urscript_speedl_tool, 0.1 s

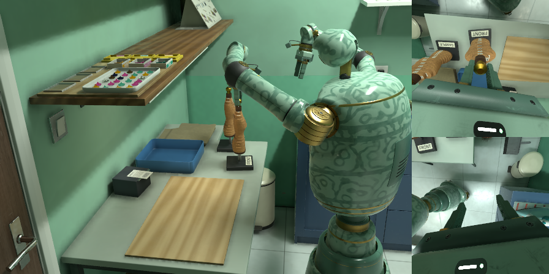R 434 521 2022, -23 97 -10, -8 9 99, 70. L 110 539 1698, 0 100 0, -35 0 -94, 27. Base. Camera 843, -2 38 93, 100 5 0

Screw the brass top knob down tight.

speedl(in_tool([0.000, 0.000, 0.000, 0.00, 0.00, 0.00]), a=5) # right
rq_move(94) # right
speedl(in_tool([0.000, 0.000, 0.000, -0.02, -0.02, 0.77]), a=5) # left
rq_move(211) # left
set_base([0.000, 0.000, 0.00])
